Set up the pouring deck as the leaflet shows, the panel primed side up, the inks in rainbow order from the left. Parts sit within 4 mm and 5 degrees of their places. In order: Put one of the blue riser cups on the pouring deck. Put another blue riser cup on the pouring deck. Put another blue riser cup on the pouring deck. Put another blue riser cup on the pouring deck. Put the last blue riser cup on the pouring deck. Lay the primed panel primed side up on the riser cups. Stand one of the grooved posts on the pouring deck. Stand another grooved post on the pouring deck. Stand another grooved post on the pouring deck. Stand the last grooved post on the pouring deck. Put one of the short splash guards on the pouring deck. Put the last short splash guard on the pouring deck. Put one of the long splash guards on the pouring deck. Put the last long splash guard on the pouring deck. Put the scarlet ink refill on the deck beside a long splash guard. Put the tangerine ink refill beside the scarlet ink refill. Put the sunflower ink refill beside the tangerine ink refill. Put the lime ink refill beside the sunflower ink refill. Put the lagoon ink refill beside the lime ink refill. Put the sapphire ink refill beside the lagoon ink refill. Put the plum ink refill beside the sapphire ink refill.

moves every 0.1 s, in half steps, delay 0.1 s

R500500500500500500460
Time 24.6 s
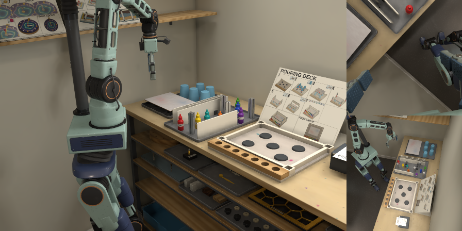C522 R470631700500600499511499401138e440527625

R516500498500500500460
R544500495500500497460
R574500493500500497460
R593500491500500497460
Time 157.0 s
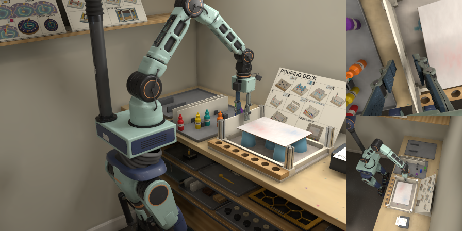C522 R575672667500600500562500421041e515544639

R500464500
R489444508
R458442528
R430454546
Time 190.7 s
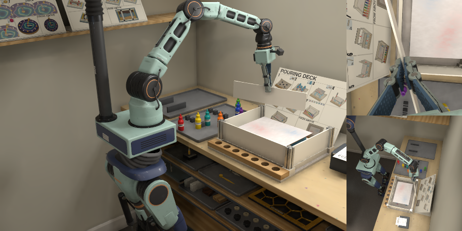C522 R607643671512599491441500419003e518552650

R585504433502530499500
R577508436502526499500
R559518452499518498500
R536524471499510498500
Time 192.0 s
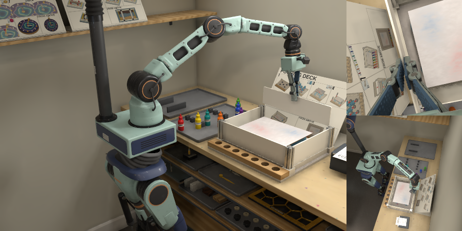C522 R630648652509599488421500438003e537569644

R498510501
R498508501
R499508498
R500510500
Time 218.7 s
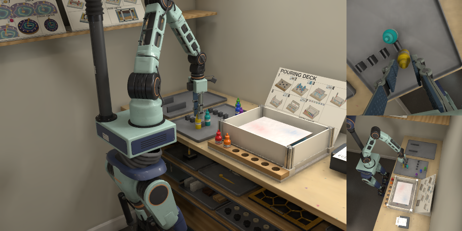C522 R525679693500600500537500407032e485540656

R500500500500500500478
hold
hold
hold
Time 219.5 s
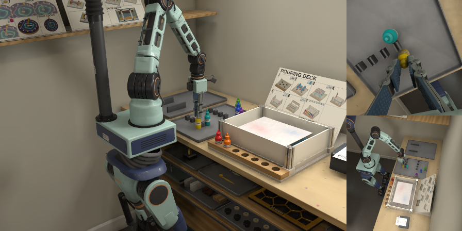C522 R525679693500600500537500407018e485540656

R502434499
R504410492500502500500
R509404481
R516406464498504501500
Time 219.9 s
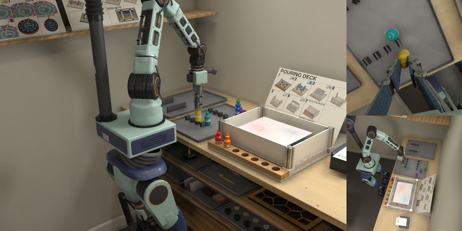C522 R525666692500600501537500407018e481534647

R524418445498504501500
R531432430498506501500
R537452418498506501500
R541468410498508501500
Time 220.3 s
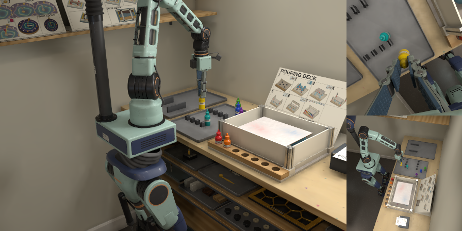C522 R530648681500600501534501406018e478528630

R542482405497508500500
R542492405499510498500
R540498406499510498500
R542500405497508500500
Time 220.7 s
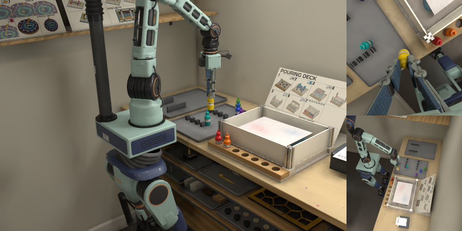C522 R539643661500600501528501404018e478525619

R543502406497510500500
R543504406498510501500
R543510404500508500500
R542520405499508498500
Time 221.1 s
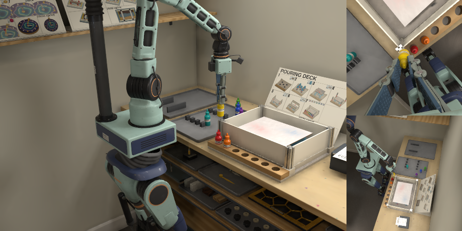C522 R548643641499600501521501402018e479525615

R538536413497508500500
R535552420497506500500e549516546
R530568436499504498500
R520584453499504498500
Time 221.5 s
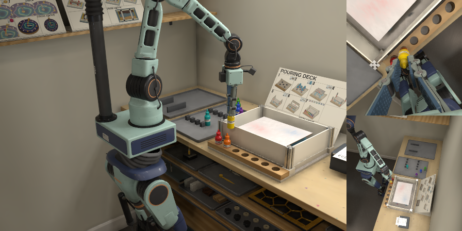C522 R556651621499600501516501401018e487527621

R513582471
R506568488
R500542500
R498518501
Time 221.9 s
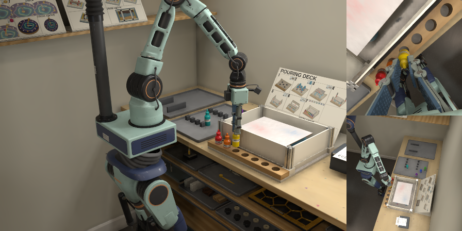C522 R559668614499600500514501401018e502533628

hold
hold
hold
hold
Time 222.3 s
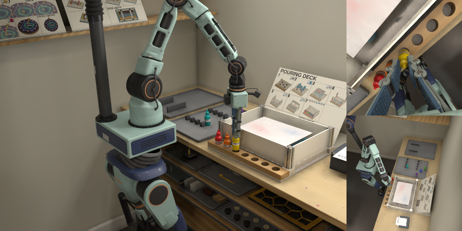C522 R559670614500600500514501401018e503534629

R500502500
R500506500
R502508499
R502510499
R500510500
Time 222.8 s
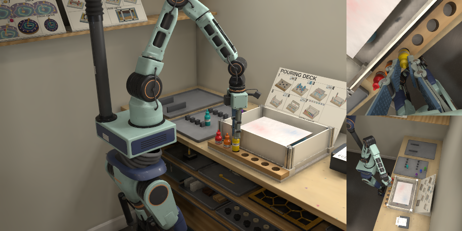C522 R559671614500600500514500401018e504534629

R500512500
R500512500
R500512500
R500510500
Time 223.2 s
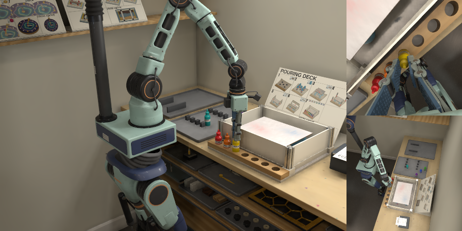C522 R559674614499600500514501401018e506536630

R500510500
R500510500
R500512500
R500512500
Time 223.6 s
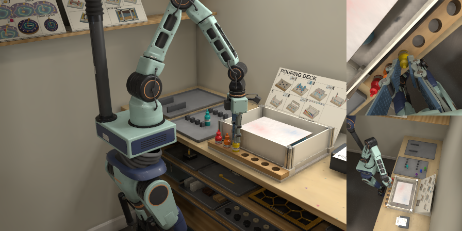C522 R559676614500600500514501401018e508537630

R500510500
R500500500
hold
hold
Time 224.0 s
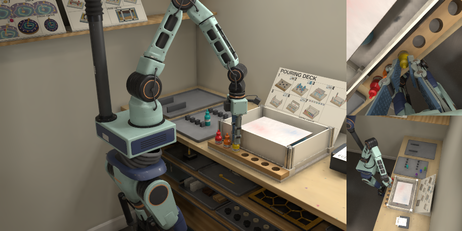C522 R559677614500600500514500401018e509537630

hold
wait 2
R500500500500500500514
hold
hold
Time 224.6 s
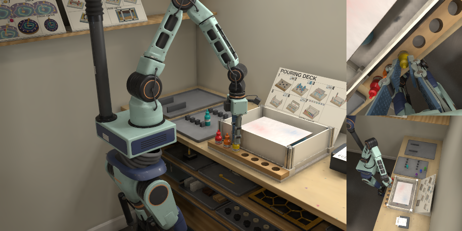C522 R559677614500600500514501401021e509537630

hold
R500498500
R500476500
R501450502
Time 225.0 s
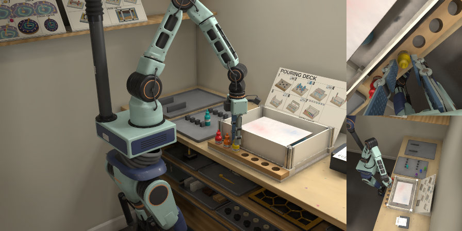C522 R559676614499600500514501401032e509537630

R507434522499498498500
R514432549499494498500
R522448578499490498500
R530472595500488497500
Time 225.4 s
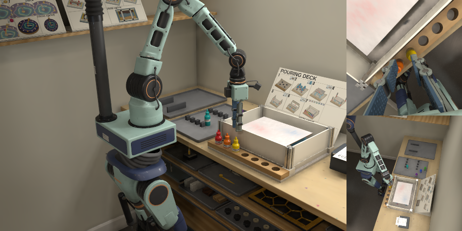C522 R561663621501600500517500401032e499532629

R534488607500484497500
R534494611502482496500
R530498609502480496500
R531498606502480496500
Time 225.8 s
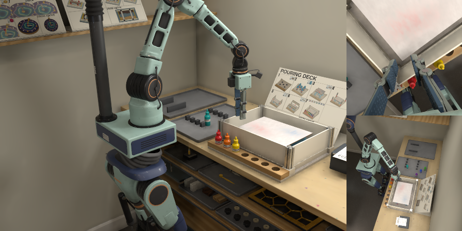C522 R569660644503600500529499404032e498534636

R532500608504480495500e512524546
R529500608504478495500
R526500607504478495500
R525500605504478495500
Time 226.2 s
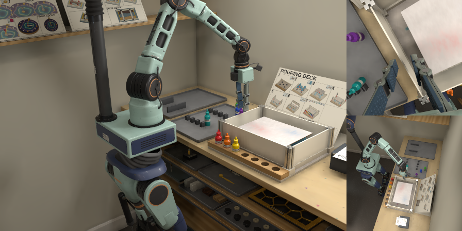C522 R575660667506600502544499410032e500539646

R523500609504478495500
R520500609504478495500
R516500610506478495500
R513500609506478495500
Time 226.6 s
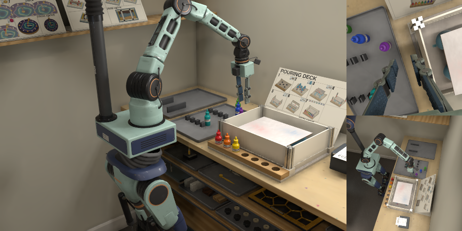C522 R580660691508600505558499419032e504546655

R509500610505480496500
R506500610504480495500
R500502612504480495500
R498506608505482496500e506552542
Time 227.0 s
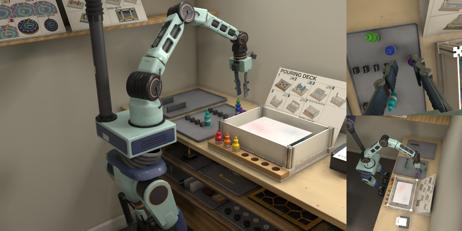C522 R582660716510599509570499429032e507555663

R498514608505486496500
R499526607505486496500
R500538577503490498500
R502546536504496499500
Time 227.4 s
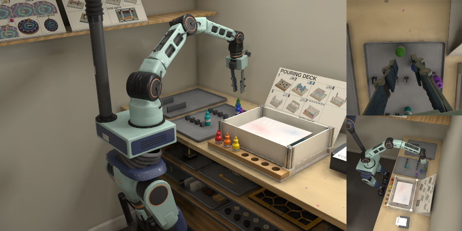C522 R581664739510599512578499437032e510569673

R502532513504498499500
R501512504
hold
hold
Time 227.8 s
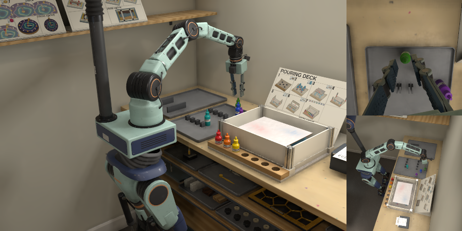C522 R581670742511599514579500438032e511575676

R502520499
R502540499
R500548500
R500540500
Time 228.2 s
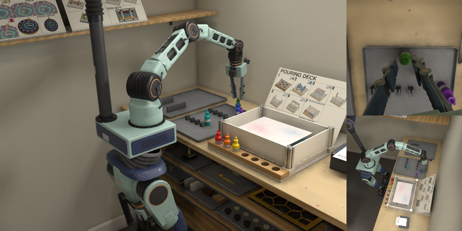C522 R582675742511599514579500438032e512577676

R499526498
hold
hold
R500498500500500500478
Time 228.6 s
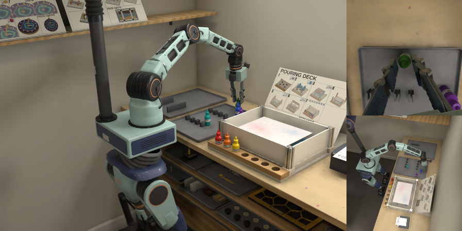C522 R581679741511598514579500438032e513579677

hold
hold
hold
hold
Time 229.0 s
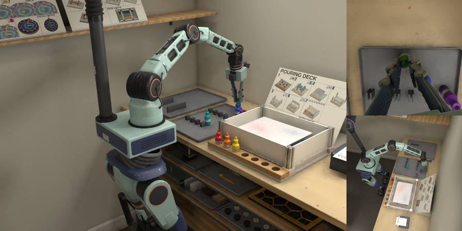C522 R581679741511598514579500438018e513579677

hold
R500496500
R500472500
R500444500
R499414496
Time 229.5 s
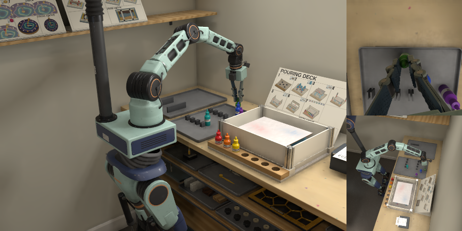C522 R582677741511598514579500438018e512578677

R497400490
R497394480
R497400465
R495408446e475436466
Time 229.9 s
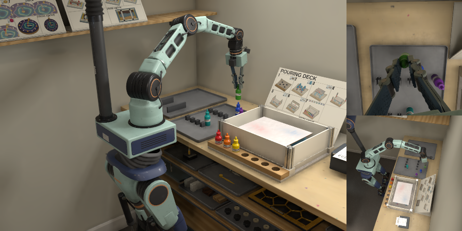C522 R581657739511598514579500438018e510568672

R493420433
R490436418
R491454403
R492474397
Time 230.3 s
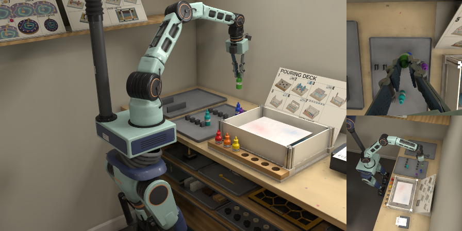C522 R580639725511598515579500438018e503552662

R490486395
R488494392
R487498391
R490500391
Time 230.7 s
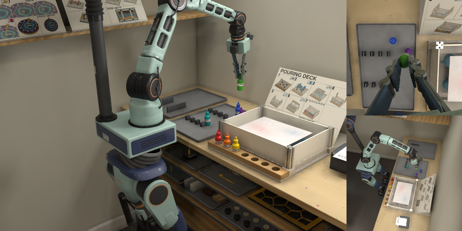C522 R577635702511598515579500438018e498540648

R491500393498498501500
R490500391
R488500389
R488500389
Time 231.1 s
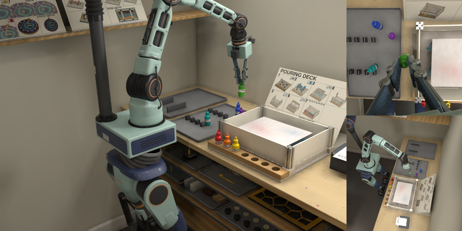C522 R575635679511598515579501439018e493532635

R488500392
R488500392
R490500391497500500500
R491502393
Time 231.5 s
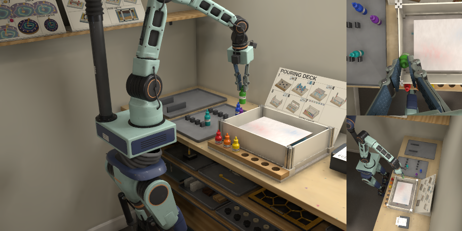C522 R572635655511598515579501439018e488528623

R489502394
R488508392
R489516394
R490530398
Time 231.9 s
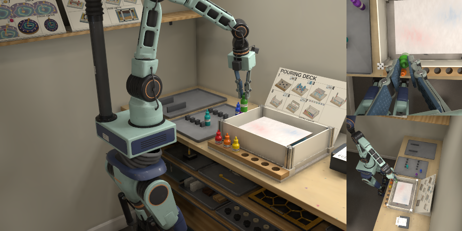C522 R569636631511598514579500439018e484526614

R492546404
R492566419
R494582435
R496592454e569522526
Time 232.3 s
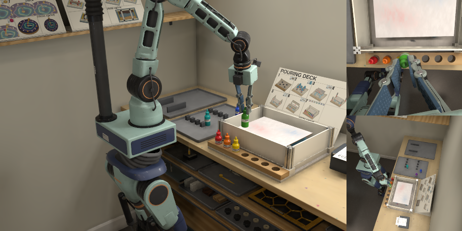C522 R567646611511598515579501439018e489527613

R498598470e575528524
R499582486
R498562494
R498530501
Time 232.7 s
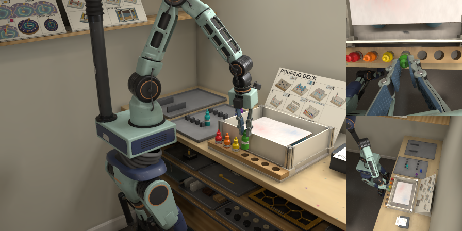C522 R567666603510598514579500439018e504532617

R498510501
R500498500500498500500
hold
hold
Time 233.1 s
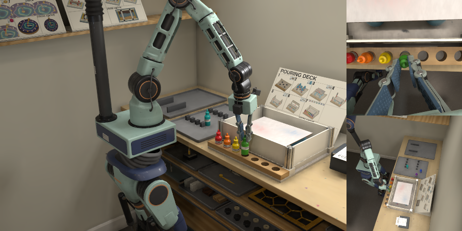C522 R566670603511598514580500440018e507534617

hold
R501502502
R502506503
R501508502
R500510500
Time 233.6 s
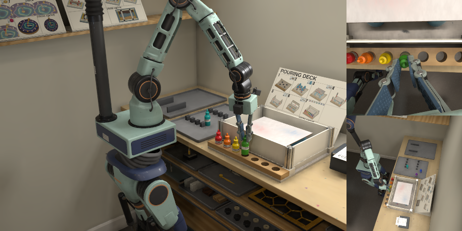C522 R567670603510598514580500440018e508534617

R498512501
R498512501
R500510500
R500510500
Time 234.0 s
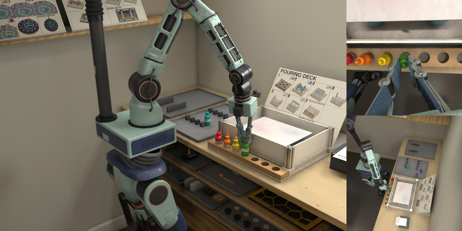C522 R567673604510598514580500440018e510535617

R500512500
R500512500
R500510500
R500510500
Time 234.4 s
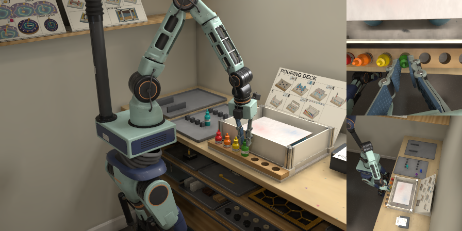C522 R567675604510598514580500440018e512536617

R500510500
hold
hold
hold
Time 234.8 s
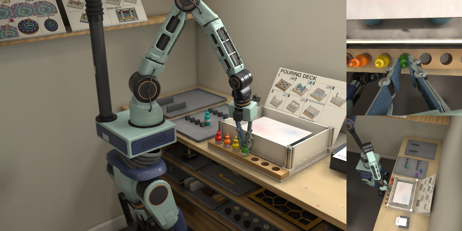C522 R567677604510598514580500440018e513537617

R500500500500500500514
hold
hold
hold
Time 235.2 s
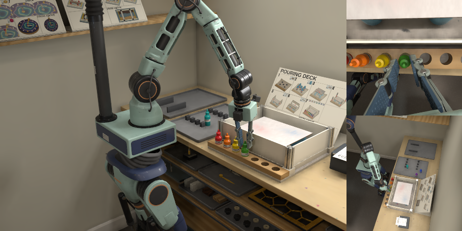C522 R567677604510598514580500440032e513537617

R500492500
R500466500
R498442507
R490430530
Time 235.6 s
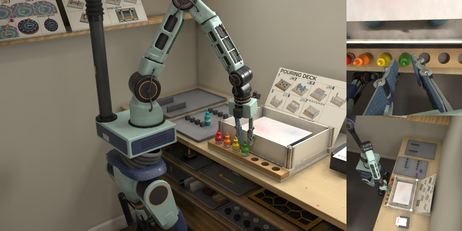C522 R567672604511598514580500440032e511535617

R483434557498500501500
R476458582497500502500
R471480598496502505500
R468492605496502505500
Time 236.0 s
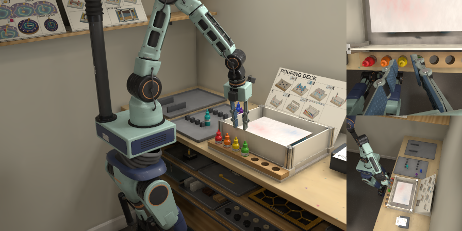C522 R563661617510599512580500440032e496529618

R468496605495500504500
R468498605495500504500e476500532
R466498606498500504500e482502536
R466500606498500504500
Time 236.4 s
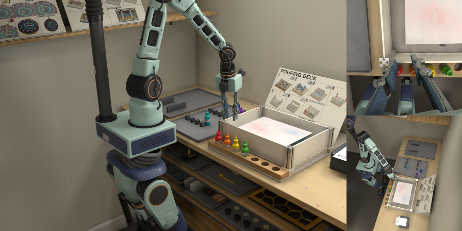C522 R556660640507599508579499439032e489528624

R467500604496500505500
R468502605496500505500
R468502602498502504500
R467502604498500504500
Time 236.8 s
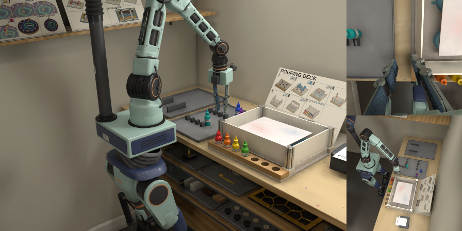C522 R549660663504600504579499439032e486530633

R466502606496500505500
R468506605
R468510602498500504500
R469520597498500504500e490534564
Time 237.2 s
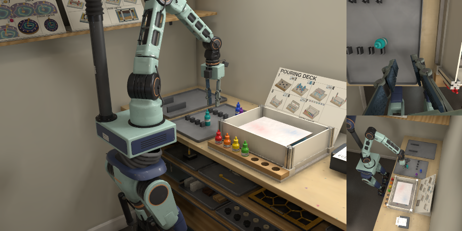C522 R542661686502600501579500439032e485534645

R472532587
R481542559500500500500
R493540528
R500522507
